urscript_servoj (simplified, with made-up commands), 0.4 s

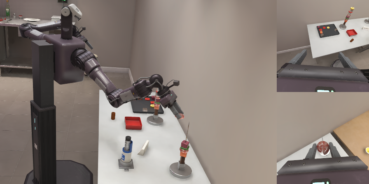R joints 24 48 82 77 -59 -86 -152, 255 -856 332, 35 -60 -72, -86 -51 0, 43. L joints 72 115 -53 130 -51 38 -99, 397 308 374, 47 -57 -67, -78 -63 0, 110. Torso joints 755. Base. Camera -775 -1714 950, 61 70 -37, 78 -62 10
right: servoj([0.4263, 0.8453, 1.4291, 1.3474, -1.0280, -1.5076, -2.6469])
right: rq_move(156)
left: servoj([1.2643, 2.0027, -0.9336, 2.2694, -0.8816, 0.6638, -1.7355])
left: rq_move(0)
set_torso([0.755])
set_base([0.000, 0.000, 0.0000])

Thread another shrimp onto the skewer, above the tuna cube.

right: servoj([0.3419, 0.9383, 1.3543, 1.1935, -0.9226, -1.3782, -2.6380])
right: rq_move(159)
